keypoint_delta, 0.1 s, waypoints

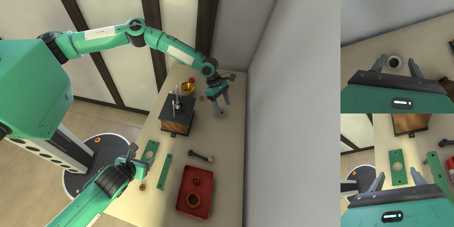R -154 613 234, 20 77 61, 95 0 -30, 74. L 223 604 485, 38 82 -43, -74 -1 -67, 66. Base. Camera 1474, -5 80 60, 100 6 0

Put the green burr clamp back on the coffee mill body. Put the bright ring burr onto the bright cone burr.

R500500500 L500500500 B501500500
